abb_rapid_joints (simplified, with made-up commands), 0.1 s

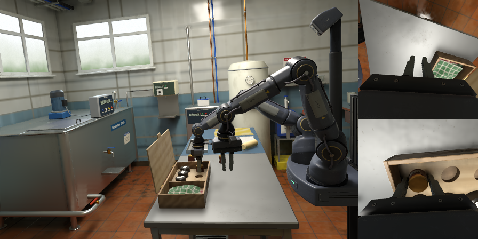R joints -5 61 -8 60 -16 60 9, 631 -194 902, 2 0 -100, 1 100 0, 50. L joints -16 23 -24 94 -6 62 -83, 473 258 1052, 2 -10 -100, 98 19 0, 18. Torso joints 561. Base. Camera 468 1398 1433, 16 -98 -15, -99 -15 -8
T_ROB_R: MoveAbsJ [-4.8,60.5,-7.6,59.7,-15.5,60.0,9.0], v10, fine, tool0;
T_ROB_R: g_MoveTo 49.7;
T_ROB_L: MoveAbsJ [-15.6,23.1,-23.9,93.7,-5.8,62.3,-83.1], v10, fine, tool0;
T_ROB_L: g_MoveTo 17.6;
Set_torso [560.9];
Set_base [0.0,0.0,0.0];

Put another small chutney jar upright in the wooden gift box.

T_ROB_R: MoveAbsJ [-5.1,59.8,-7.6,59.7,-15.5,60.7,9.0], v30, fine, tool0;
T_ROB_R: g_MoveTo 57.7;
Set_base [-0.1,0.1,0.0];
